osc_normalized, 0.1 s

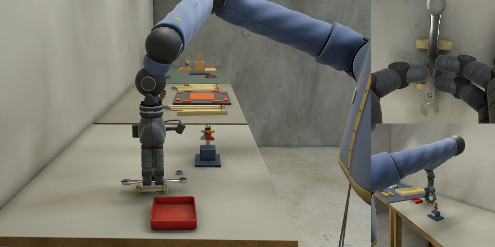R 696 191 29, 0 -1 -100, -23 97 -1, 6, tips 0 -17 159, 15 12 160, -15 12 160. Base. Camera 447 1229 440, 15 -96 -23, -99 -15 -1

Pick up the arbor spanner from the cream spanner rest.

[0.002, 0.001, 0.005, 0.000, 0.000, 0.000, 1.00, 0.000, 0.006, 0.000, 0.000, 0.000, 0.000, 0.000, -0.007, -0.002, 0.000, 0.000, 0.000]
